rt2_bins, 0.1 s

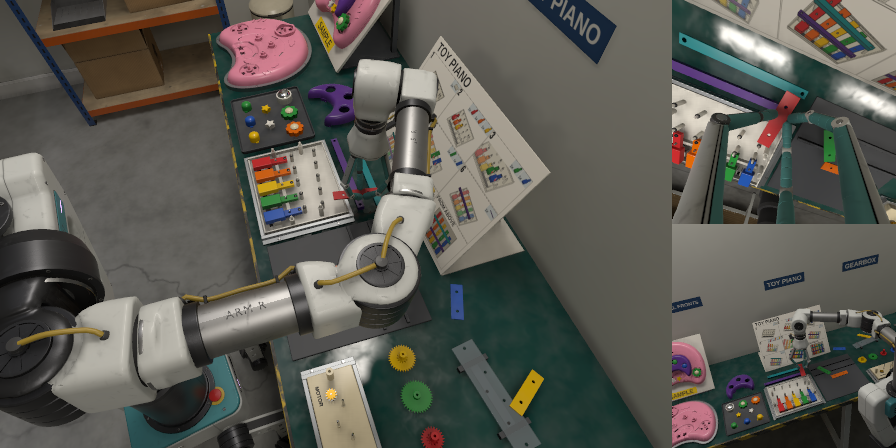R 596 57 55, -6 5 -100, -30 -95 -3, 13, tips 0 -17 199, 7 9 198, -5 9 197. Base. Camera 304 -490 812, 22 54 -82, 90 -44 -5

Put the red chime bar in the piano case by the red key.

0 123 148 130 129 125 131 255 128 128 128 128 128 128 128 128 128 128 128 128
